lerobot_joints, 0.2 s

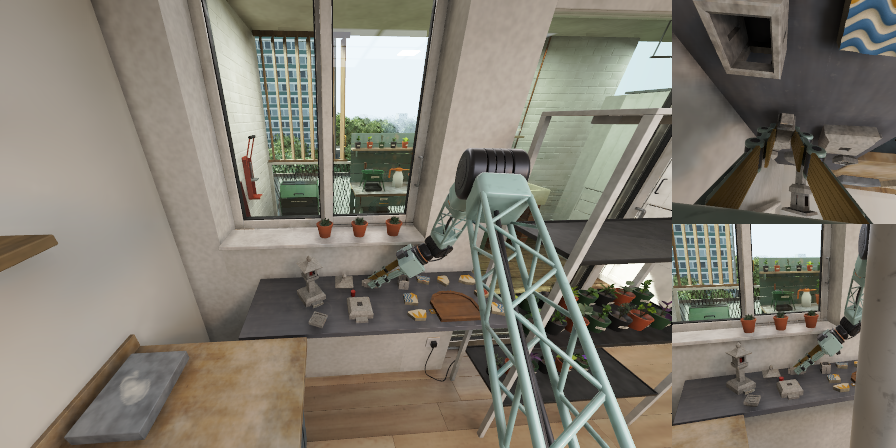R joints 17 57 88 60 60 40, 917 -10 49, 15 74 -66, -98 19 -2, 29. Torso joints 149. Camera 72 206 751, 90 -4 -43, -4 -100 0
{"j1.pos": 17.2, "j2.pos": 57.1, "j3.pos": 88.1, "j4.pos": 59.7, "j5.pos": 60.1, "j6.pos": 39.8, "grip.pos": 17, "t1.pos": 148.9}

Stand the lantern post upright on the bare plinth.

{"j1.pos": 15.3, "j2.pos": 53.6, "j3.pos": 90.3, "j4.pos": 56.7, "j5.pos": 54.7, "j6.pos": 37.3, "grip.pos": 10, "t1.pos": 149.0}
